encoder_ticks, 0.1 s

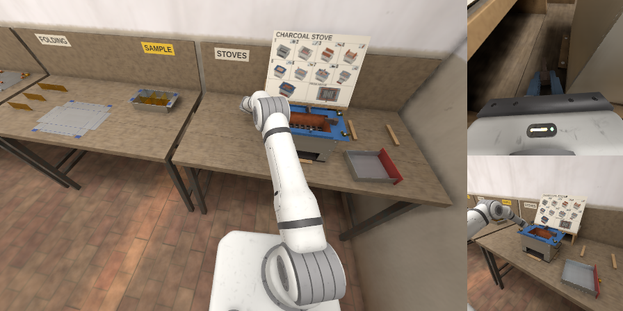R joints -13 68 59 -60 74 -58, 771 -24 21, 12 -83 -54, -99 -16 3, 19. Torso joints 469. Base. Camera -1 157 674, 62 6 -78, 10 -100 0
1897,2819,2723,1362,2896,1393,19,469,0,0,2048

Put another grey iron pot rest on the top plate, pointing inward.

1882,2810,2721,1371,2911,1390,0,469,0,0,2048
